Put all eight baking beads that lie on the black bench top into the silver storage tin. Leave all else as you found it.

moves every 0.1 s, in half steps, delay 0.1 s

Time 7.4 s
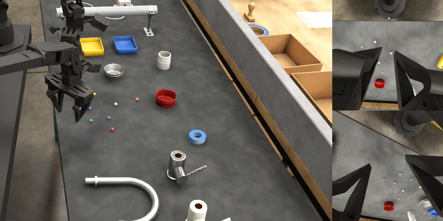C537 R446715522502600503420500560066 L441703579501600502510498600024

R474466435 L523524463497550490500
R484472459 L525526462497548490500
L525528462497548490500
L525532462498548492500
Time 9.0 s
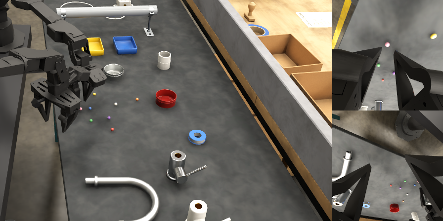C537 R440713509502600503421500562066 L451734565508600500579494561024

L499492496
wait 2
L496508495
L496524495
L496532493
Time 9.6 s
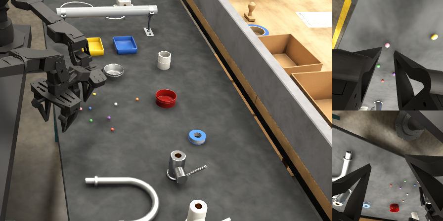C537 R440713509502600503421500562066 L451735565508600500579494561024

L496528495499502498500
L498516494
L499504496499502498476
hold
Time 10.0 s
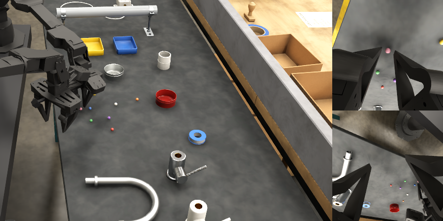C537 R440713509502600503421500562066 L450741565508600500579494561024

L501494498498500499500
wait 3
L506448498495498495500
L511406503492498492500
L518374520491494490500
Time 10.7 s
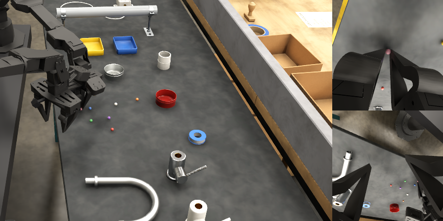C537 R440713509502600503421500562066 L450741565508600500579493561008

L530352540489488489500
L544354569486482485500
L555380599486476485500
L561416622488472487500
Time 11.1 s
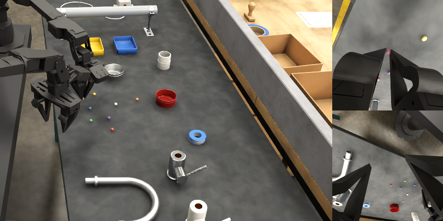C537 R440713509502600503421500562066 L452731570509600500577493564008

L566440631488470487500
L566452633488470487500
L564456632490470486500
L563456630490472486500
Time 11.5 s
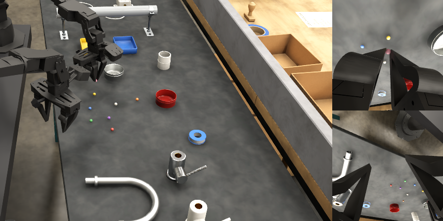C537 R440713509502600503421500562066 L461727589512599499566493575008

L562458626490472488500
L556460613490476488500
L547464595490480488500
L536468569492486488500
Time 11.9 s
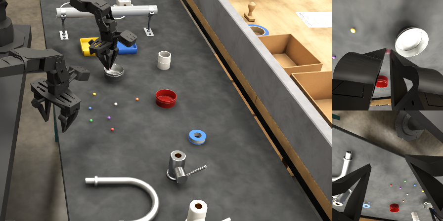C537 R440713509502600503421500562066 L470728608514599499554493584008

L527472544493490490500
L515478523496494493500
L509482510
L502482501496500495500
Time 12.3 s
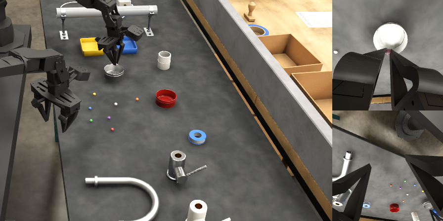C537 R440713509502600503421500562066 L474729617516599499549493587008

hold
hold
hold
L507502494499502496500
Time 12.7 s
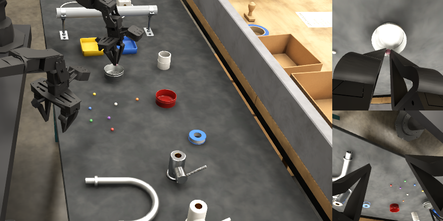C537 R440713509502600503421500562066 L474730618516599499548494587008

L507526490499502498500
L507546488500502500500
L505556488
L502546491500502500500
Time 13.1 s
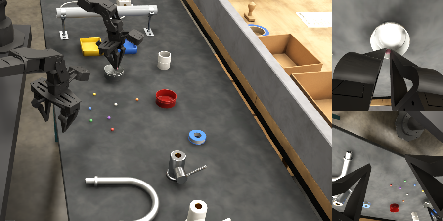C537 R440713509502600503421500562066 L475735617515599499549494587008

L501532496
hold
L501506498
hold
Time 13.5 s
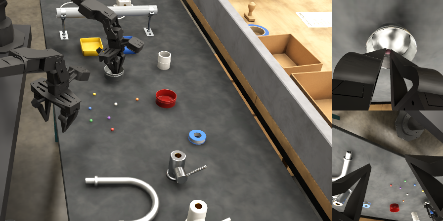C537 R440713509502600503421500562066 L475740616515599499549494587008

hold
hold
hold
L501494498499500498510
L501494498499500498506
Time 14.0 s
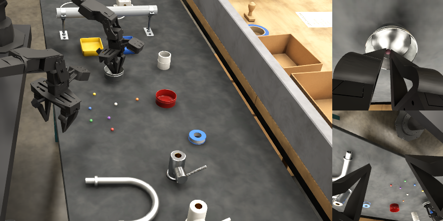C537 R440713509502600503421500562066 L475741616515599499550494587008

hold
hold
L503468495499500496500
L507424494496500493500
L504394486
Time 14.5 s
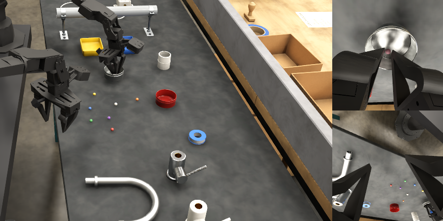C537 R440713509502600503421500562066 L475741616515599499550494587014

L503380474496504493500
L489386447499510496500
L468412415502518501500
L451434389506524507510
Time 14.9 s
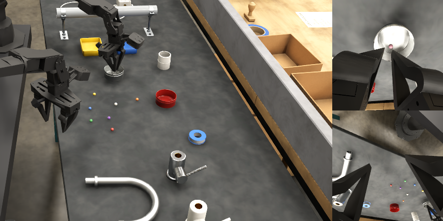C537 R440713509502600503421500562066 L473733615512599500551494586014

L440458373509528510500
L439488376510526512500
L442508387507524510500
L453522411506520507500
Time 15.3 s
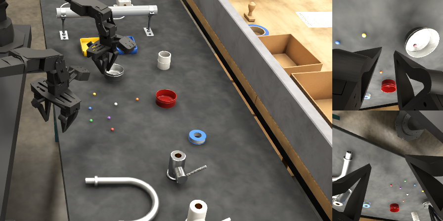C537 R440713509502600503421500562066 L465727598506600503562493578024

L468534436504514505500
L483536461
L495532481500504500500
L502518491
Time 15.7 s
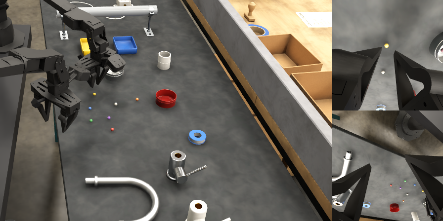C537 R440712509502600503421500562066 L459734587501600507569494572024

hold
hold
hold
hold
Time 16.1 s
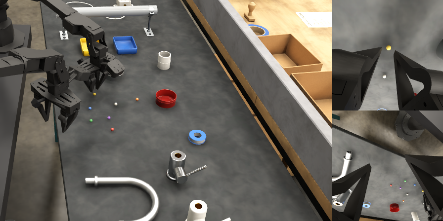C537 R440712509502600503421500562066 L459737586502600507569494572024

L501508498
L501518498
L501524498
L501520498
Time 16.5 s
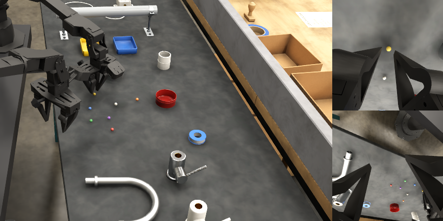C537 R440712509502600503421500562066 L459739586502600507569494572024

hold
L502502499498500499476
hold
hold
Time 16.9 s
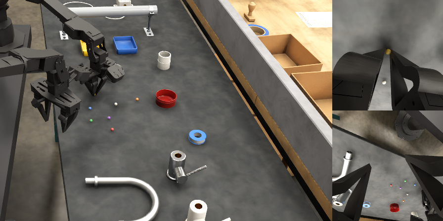C537 R440712509502600503421500562066 L459742586502600507570494572008

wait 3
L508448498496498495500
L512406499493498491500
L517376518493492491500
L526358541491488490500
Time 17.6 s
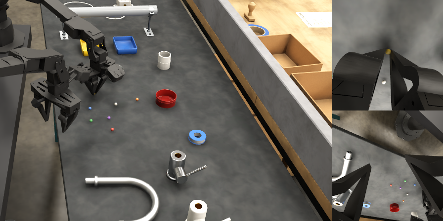C537 R440712509502600503421500562066 L458740587501600508569494572008

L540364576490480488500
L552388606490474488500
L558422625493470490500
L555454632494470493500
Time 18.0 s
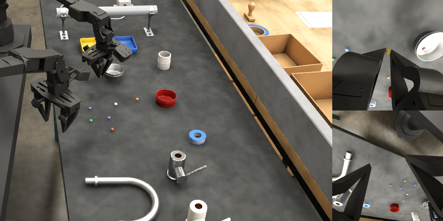C537 R440712509502600503421500562066 L463728598502600507562494578009

L550486621496472495500
L543514604497478497500
L529538569497486497500
L516554537497494497500
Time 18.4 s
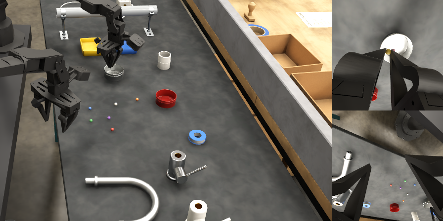C537 R440712509502600503421500562066 L470731616499600507550494586008

L506554513498498499500
L500546500
L498526499
hold
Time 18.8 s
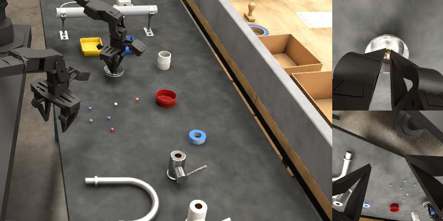C537 R440712509502600503421500562066 L471740619500600507549494587008

hold
hold
hold
L501494498499500498510
L501494498499500498506
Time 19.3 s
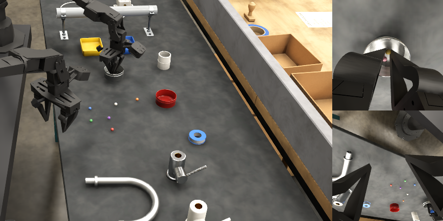C537 R440712509502600503421500562066 L471741619499600507549494587008

hold
hold
L501486498
L505450496496500493500
L511410495495500489500
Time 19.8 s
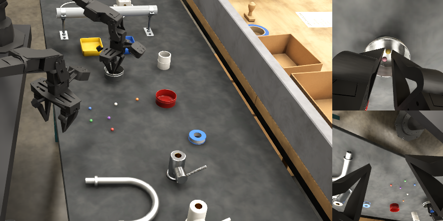C537 R440712509502600503421500562066 L471741619499600507549494587014

L517394485492500488500
L528388467491502482500
L546400435484506473500
L563420404479510462510
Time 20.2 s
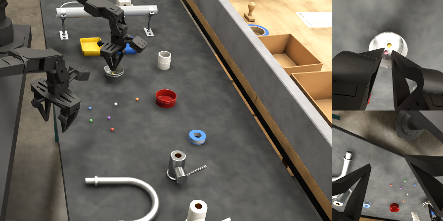C537 R440712509502600503421500562066 L472734618501600506549494587014

L574442384473512456500
L577468375473514454500
L578482377473514456500
L575486382475514455500
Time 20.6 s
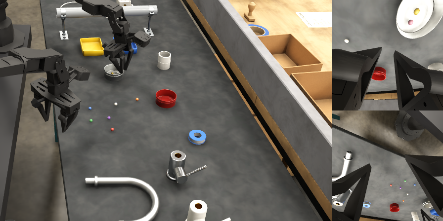C537 R440712509502600503421500562066 L483728602521598494553494584024

L569494391476512459500
L561504404479512462500
L546518427484510471500
L532530450
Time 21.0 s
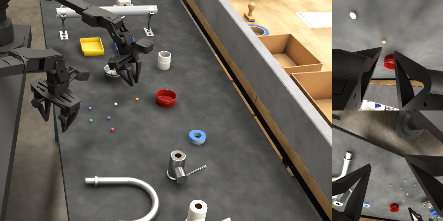C537 R440712509502600503421500562066 L492731587538591482557492581024

L519526470
L510518485
hold
L503494495
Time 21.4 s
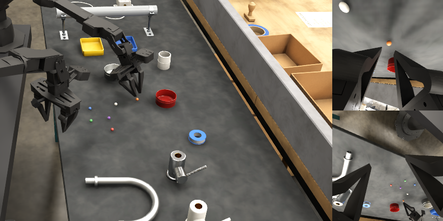C537 R440712509502600503421500562066 L495737582542588479559491580024

hold
L501490496499500498500
L501488496
hold
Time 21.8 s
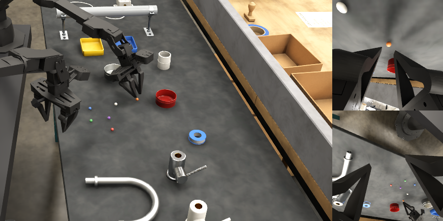C537 R440712509502600503421500562066 L495738582542588479559491580024

L501486496
L501496496
L501506496
L501512496
L501512496
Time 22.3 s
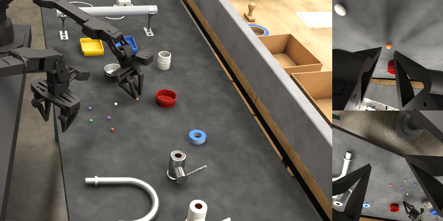C537 R440712509502600503421500562066 L495739582542588479559491580024

hold
L501496496498502499476
hold
hold
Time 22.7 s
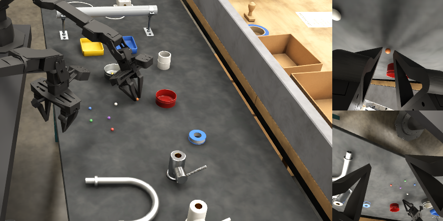C537 R440712509502600503421500562066 L495741582542588479559491580009

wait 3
L503442497496500495500
L502398501494498493500
L494370516496496495500
L486348533497494497500
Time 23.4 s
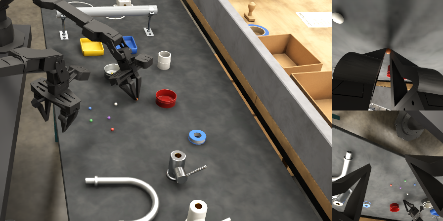C537 R440712509502600503421500562066 L494741583540589480559492580008

L475348559501492502500
L460376588505488509500
L449412608508486514500
L445436615509486516500
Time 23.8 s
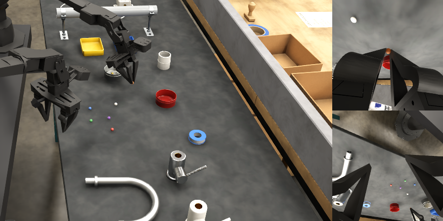C537 R440712509502600503421500562066 L489729592535592485557492582008

L445450617509486518500
L446458613509488516500
L450468603508490514500
L456478589507490510500
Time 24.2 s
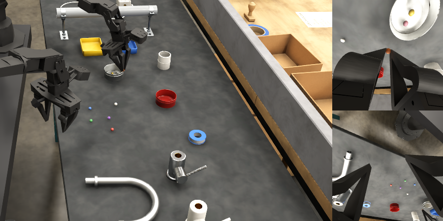C537 R440712509502600503421500562066 L480729609523597494552493585008

L466506565505492509500
L476532542504496507500
L488536518
L499528502
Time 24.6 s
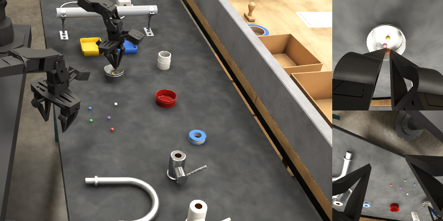C537 R440712509502600503421500562066 L474735619515599499549494587008

L503520497499502498500
hold
hold
hold
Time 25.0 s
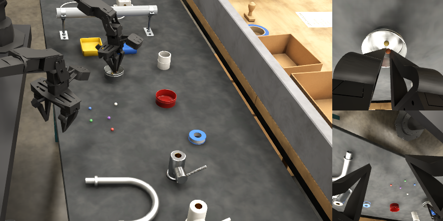C537 R440712509502600503421500562066 L474739619515599499549494587008

hold
L503492497499500498510
L503492497499500498506
hold
hold
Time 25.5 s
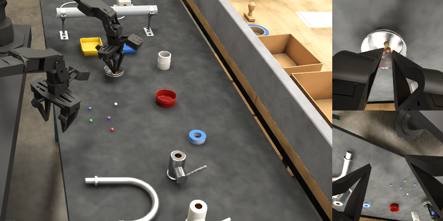C537 R440712509502600503421500562066 L474739619515599499549494587014

L503484497
L506450492496500495500
L510414485495500491500
L514404469495502489500
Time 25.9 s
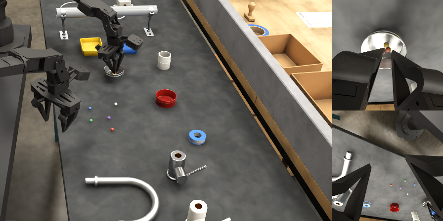C537 R440712509502600503421500562066 L473739619514599499549494587014

L515408448493506490500
L514418415492512486500
L514432386489516482510
L514454363488520480500
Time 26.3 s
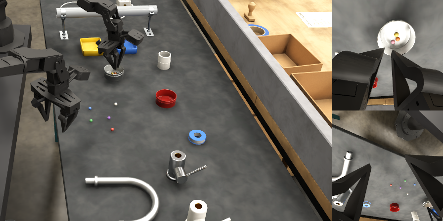C537 R440712509502600503421500562066 L475730612516599497552494585014

L514476355489520482500
L516486355489520484500
L515490359491520484500
L512498372491518484500
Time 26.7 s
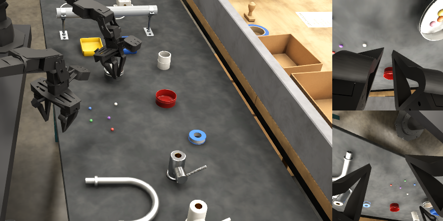C537 R440712509502600503421500562066 L477728591523597490560493580024

L509508390492516486500
L507518415492512488500
L508524440493510490500
L507522465
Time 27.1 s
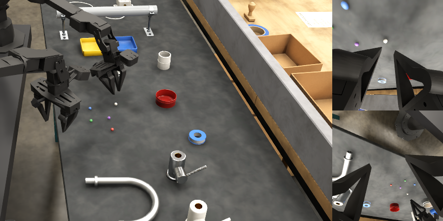C537 R440712509502600503421500562066 L477732576527595486566492575024

L504516484496502495500
L503504495
L500502500
hold
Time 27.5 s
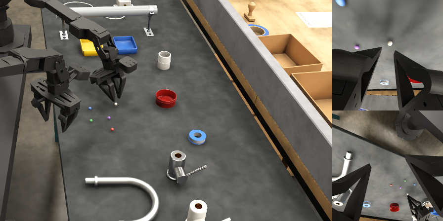C537 R440712509502600503421500562066 L478736573528595485567492574024

hold
hold
hold
L501500498
L502512499499502498500
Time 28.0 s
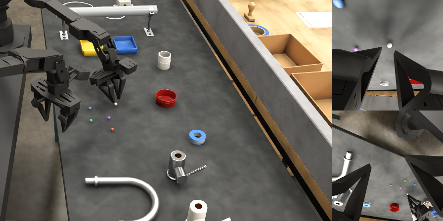C537 R440712509502600503421500562066 L478737574528595485567492574024

L504516499
L504514499
L504504499498500499500
L504498499498500499476
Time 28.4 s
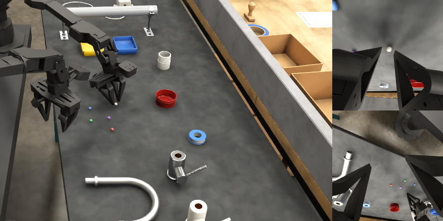C537 R440712509502600503421500562066 L478740574528595485568492573024

hold
L502492499
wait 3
L504448501496500495500
L505408505494498493500
